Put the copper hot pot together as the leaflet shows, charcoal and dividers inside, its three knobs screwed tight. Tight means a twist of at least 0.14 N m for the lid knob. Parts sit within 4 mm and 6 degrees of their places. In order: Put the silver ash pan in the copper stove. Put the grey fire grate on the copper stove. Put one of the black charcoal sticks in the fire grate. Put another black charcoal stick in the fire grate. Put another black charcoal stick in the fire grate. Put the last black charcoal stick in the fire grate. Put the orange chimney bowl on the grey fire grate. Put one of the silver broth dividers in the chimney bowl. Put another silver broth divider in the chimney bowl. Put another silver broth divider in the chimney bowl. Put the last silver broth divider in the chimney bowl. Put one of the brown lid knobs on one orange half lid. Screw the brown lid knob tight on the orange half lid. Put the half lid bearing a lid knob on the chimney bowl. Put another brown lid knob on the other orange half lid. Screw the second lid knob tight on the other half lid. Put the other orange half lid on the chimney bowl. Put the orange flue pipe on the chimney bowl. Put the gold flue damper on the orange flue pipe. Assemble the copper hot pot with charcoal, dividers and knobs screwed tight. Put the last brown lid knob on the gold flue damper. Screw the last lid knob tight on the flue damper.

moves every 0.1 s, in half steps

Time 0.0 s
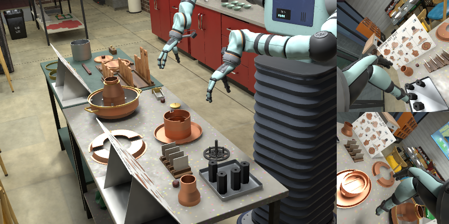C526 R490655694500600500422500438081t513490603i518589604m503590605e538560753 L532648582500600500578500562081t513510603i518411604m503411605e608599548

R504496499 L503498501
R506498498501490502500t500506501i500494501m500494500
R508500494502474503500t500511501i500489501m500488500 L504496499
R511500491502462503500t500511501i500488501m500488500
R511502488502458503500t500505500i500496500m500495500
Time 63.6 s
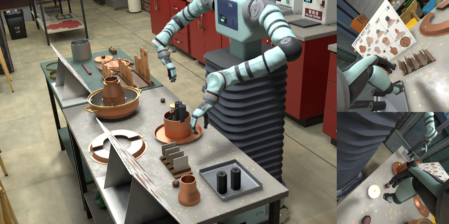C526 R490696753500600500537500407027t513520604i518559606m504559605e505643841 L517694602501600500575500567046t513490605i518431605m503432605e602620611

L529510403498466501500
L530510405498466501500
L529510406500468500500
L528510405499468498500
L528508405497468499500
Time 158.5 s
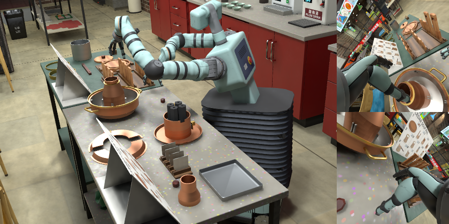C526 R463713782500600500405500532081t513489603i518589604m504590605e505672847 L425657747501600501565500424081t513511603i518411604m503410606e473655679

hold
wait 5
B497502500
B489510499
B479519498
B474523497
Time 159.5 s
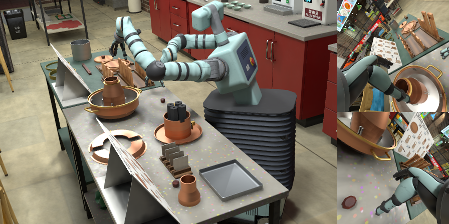C526 R466713777500600499405501532081t513489603i518589604m504590605e508671841 L427657743501600500565499424081t513511603i518411604m503410606e476655674

B476520498
B485512499
hold
hold
hold
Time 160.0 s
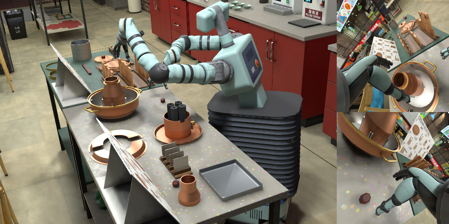C526 R470714770500600499406501533081t513489603i518589604m504590605e513672834 L431658736501600500564499423081t513511603i518411604m503410606e479655667

hold
hold
hold
hold
hold
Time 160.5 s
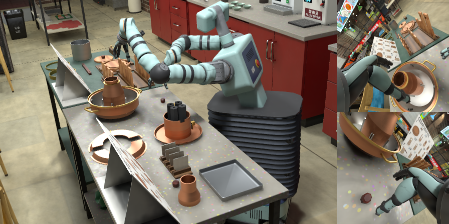C526 R470713769500600500405500533081t513489603i518589604m504590605e513672834 L431657734501600501564500423081t513511603i518411604m503410606e480655667

hold
hold
L504496499
hold
hold
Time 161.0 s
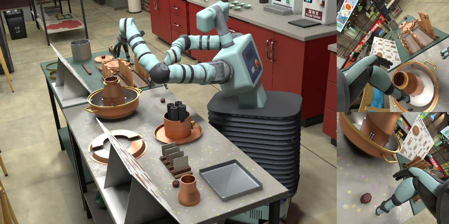C526 R470713769500600500405500533081t513489603i518589604m504590605e513671834 L431657734500600501564500423081t513511603i518411604m503410606e480655667

B504496500
B514486500
B524477500
B527474500
B522478499
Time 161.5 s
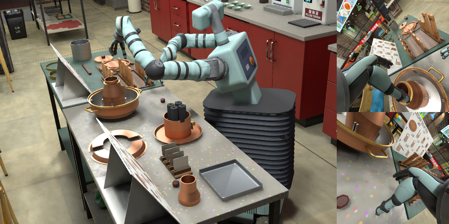C526 R464714783500600499405501533081t513489603i518589604m504590605e508672846 L425658749501600500564499423081t513511603i518411604m503410606e474655679

R506494494 B512489499
hold
hold
hold
hold
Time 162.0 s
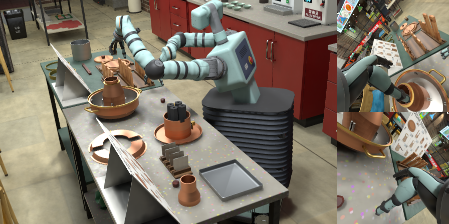C526 R464713783500600500405500533081t513489603i518589604m504590605e506671848 L425657749500600501564500423081t513511603i518411604m503410606e473655681

hold
hold
hold
hold
hold
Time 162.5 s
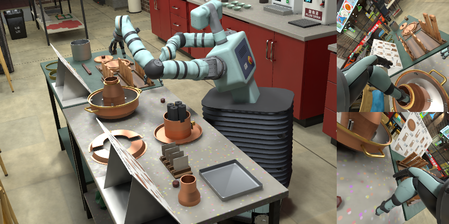C526 R464713784500600500405500533081t513489603i518589604m504590605e506671849 L425657749500600501564500423081t513511603i518411604m503410606e473655682

hold
hold
hold
hold
hold
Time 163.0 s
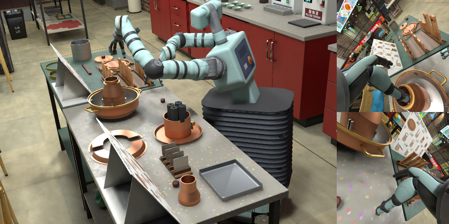C526 R464713784500600500405500533081t513489603i518589604m504590605e507672849 L425657750501600501564500423081t513511603i518411604m503410606e473655682

hold
hold
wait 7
B496504500
B487512501
B477521502
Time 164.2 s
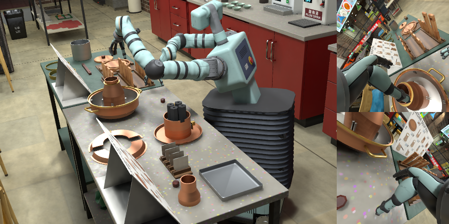C526 R465714780500600499405501532081t513489603i518589604m504590605e508671845 L426657746501600500564499423081t513511603i518411604m503410606e475655678

B473526502
B477522502
B487512501
hold
hold
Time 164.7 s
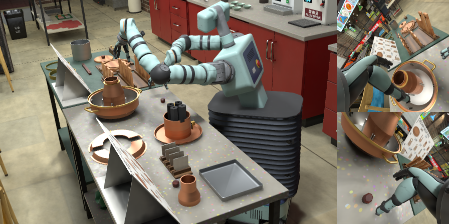C526 R470713769500600500405500532081t513489603i518589604m504590605e513672834 L431657734501600500565500424081t513511603i518411604m503410606e480655667

hold
hold
hold
hold
hold
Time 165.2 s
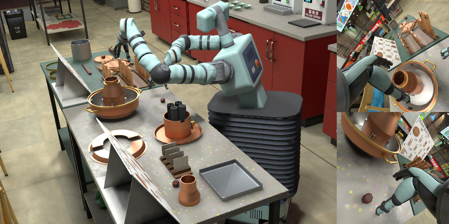C526 R470713768500600500405500532081t513489603i518589604m504590605e513671833 L432657733500600501565500424081t513511603i518411604m503410606e480655666

hold
hold
hold
L504496499
hold
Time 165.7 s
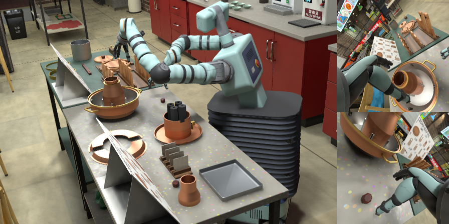C526 R470713768500600500405500532081t513489603i518589604m504590605e513671833 L432657734500600501565500424081t513511603i518411604m503410606e480655666

hold
hold
B505496500
B515488500
B524480500
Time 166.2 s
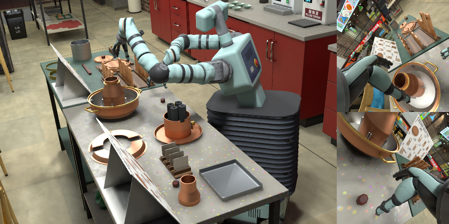C526 R468713772500600500405500532081t513489603i518589604m504590605e511672837 L429657737500600501565501424081t513511603i518411604m503410606e478655670

B527478499
B521482499
B510491500
hold
hold
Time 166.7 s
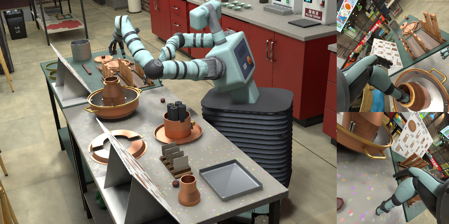C526 R463713783500600500405500532081t513489603i518589604m504590605e506671847 L425657748500600500565500424081t513511603i518411604m503410606e474655679

hold
hold
hold
hold
hold
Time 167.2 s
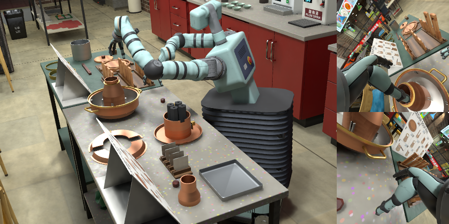C526 R463713782500600500405500532081t513489603i518589604m504590605e506672847 L424657748501600500564500424081t513511603i518411604m503410606e473655680

hold
hold
hold
hold
hold
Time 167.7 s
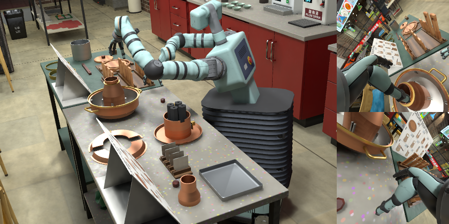C526 R463713782500600500405500532081t513489603i518589604m504590605e506672847 L424657747501600500565500424081t513511603i518411604m503410606e473655680

hold
hold
hold
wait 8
B494506500
B484515501
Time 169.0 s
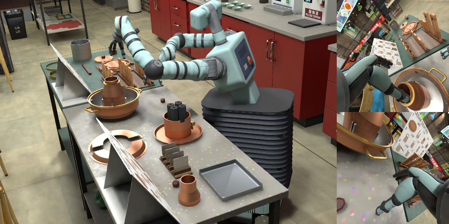C526 R463713782500600500405500532081t513489603i518589604m504590605e506672845 L424657747501600500565500424081t513511603i518411604m503410606e474655678

B476522501
B476522501
B483516500
hold
hold
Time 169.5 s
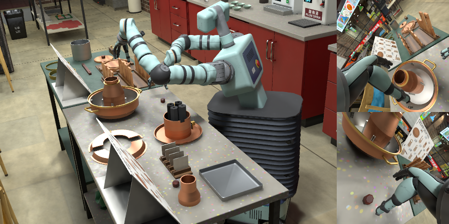C526 R470713767500600501405500532081t513489603i518589604m504590605e512672834 L431657732500600501565501424081t513511603i518411604m503410606e479655667

hold
hold
hold
hold
hold
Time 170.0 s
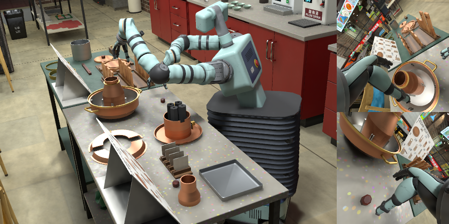C526 R469713768500600500405500532081t513489603i518589604m504590605e511671833 L431657733500600501565500424081t513511603i518411604m503410606e479655666

hold
hold
hold
hold
hold
